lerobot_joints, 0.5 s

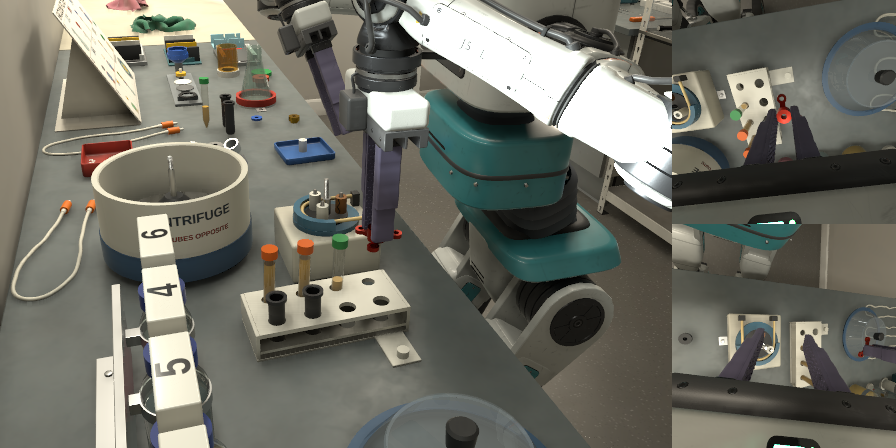R joints 91 12 -69 98 -68 88 -90, 318 89 220, -28 38 -88, 5 92 38, 60. L joints 104 78 -79 123 107 -108 54, 333 341 194, 0 0 -100, -9 100 0, 21. Torso joints 304. Base. Camera 523 985 563, -19 -86 -48, -98 20 2
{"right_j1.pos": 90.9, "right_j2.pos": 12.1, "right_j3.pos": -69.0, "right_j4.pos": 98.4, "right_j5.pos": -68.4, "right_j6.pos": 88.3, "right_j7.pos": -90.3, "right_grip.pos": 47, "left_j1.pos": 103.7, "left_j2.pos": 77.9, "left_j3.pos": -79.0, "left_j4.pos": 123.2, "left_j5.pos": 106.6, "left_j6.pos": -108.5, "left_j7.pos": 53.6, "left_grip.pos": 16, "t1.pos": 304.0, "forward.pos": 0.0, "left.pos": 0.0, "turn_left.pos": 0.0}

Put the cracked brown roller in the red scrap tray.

{"right_j1.pos": 103.6, "right_j2.pos": 1.7, "right_j3.pos": -80.9, "right_j4.pos": 96.0, "right_j5.pos": -70.7, "right_j6.pos": 91.3, "right_j7.pos": -88.0, "right_grip.pos": 47, "left_j1.pos": 103.9, "left_j2.pos": 77.8, "left_j3.pos": -78.8, "left_j4.pos": 123.1, "left_j5.pos": 106.8, "left_j6.pos": -108.7, "left_j7.pos": 53.6, "left_grip.pos": 8, "t1.pos": 302.6, "forward.pos": -0.2, "left.pos": 0.0, "turn_left.pos": 0.0}
